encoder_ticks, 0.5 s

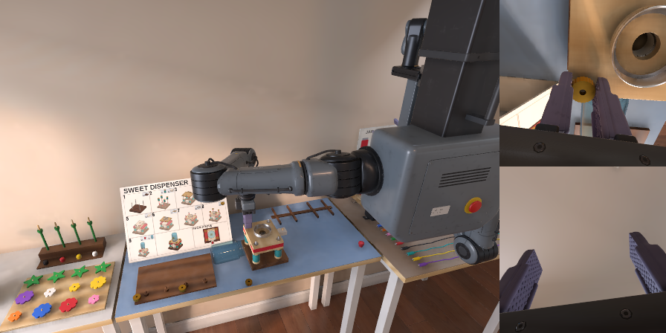R joints -10 6 1 138 -2 -20 -23, 513 -245 412, 95 6 30, 10 87 -49, 94. L joints 74 79 -86 115 -80 -8 -147, 368 426 125, 0 1 -100, -100 4 0, 24. Torso joints 446. Base. Camera -555 608 845, 88 -19 -44, -22 -98 -2
1936,2118,2059,3620,2028,1817,1784,94,2888,2946,1064,3351,1134,1956,370,24,446,0,0,2048

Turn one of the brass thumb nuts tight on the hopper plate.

1936,2118,2059,3621,2028,1817,1784,94,2900,2946,1049,3351,1139,1956,193,39,446,0,0,2048
